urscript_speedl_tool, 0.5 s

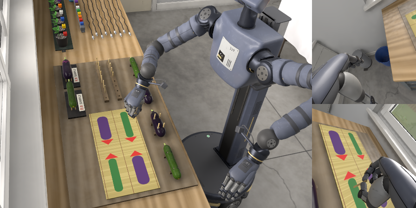R -23 1167 1138, -3 100 -8, -53 -9 -84, 0, tips 18 36 106, 19 54 108, 6 44 70, -10 41 62, -21 40 56. L 347 1070 713, 0 100 0, 76 0 65, 96, tips 15 12 123, 21 -106 124, 4 -106 125, -13 -107 122, -28 -104 102. Base. Camera 2042, 4 69 72, 100 -6 0

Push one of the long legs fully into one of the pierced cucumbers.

speedl(in_tool([0.218, 0.092, 0.011, 0.01, 0.01, -0.37]), a=5) # right
rq_move(255) # right
set_thumb([0.000, 0.000, 0.000]) # right
set_index([0.000, 0.000, 0.000]) # right
set_middle([0.000, 0.000, 0.000]) # right
set_ring([0.000, 0.000, 0.000]) # right
set_little([0.000, 0.000, 0.000]) # right
speedl(in_tool([0.000, 0.000, 0.000, 0.00, 0.00, 0.00]), a=5) # left
rq_move(0) # left
set_thumb([0.000, 0.000, 0.000]) # left
set_index([0.000, 0.000, 0.000]) # left
set_middle([0.000, 0.000, 0.000]) # left
set_ring([0.000, 0.000, 0.000]) # left
set_little([0.000, 0.000, 0.000]) # left
set_base([0.000, 0.000, 0.000])
